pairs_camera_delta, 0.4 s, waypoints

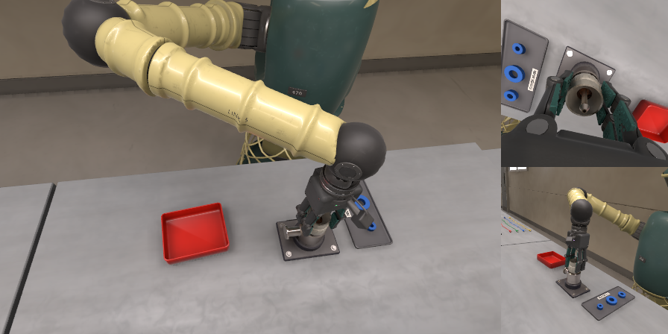R 145 113 584, -3 59 81, -96 21 -19, 50. Base. Camera 1498, 4 -58 -81

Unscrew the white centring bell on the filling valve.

position x=-2 y=+2 z=+1 rotation rx=+1.0 ry=-18.9 rz=-26.4 grip=-10 | base forward=+0 left=+0 turn_left=+0.0
